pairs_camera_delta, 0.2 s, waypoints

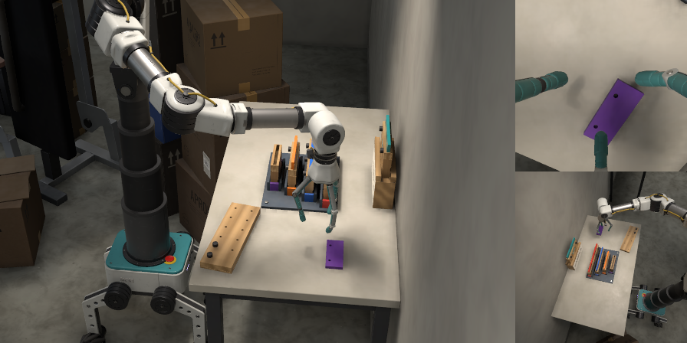R 174 133 2074, -1 82 58, 99 8 -9, 80, tips 0 -46 200, 40 23 199, -40 23 199. Base. Camera 1381, 0 -82 -57

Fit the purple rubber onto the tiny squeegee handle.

position x=+8 y=+34 z=+5 rotation rx=-0.6 ry=+0.3 rz=-0.4 grip=+1 thumb thumb_x=+0 thumb_y=-1 thumb_z=+0 index index_x=+0 index_y=+0 index_z=+0 middle middle_x=+0 middle_y=+0 middle_z=+0
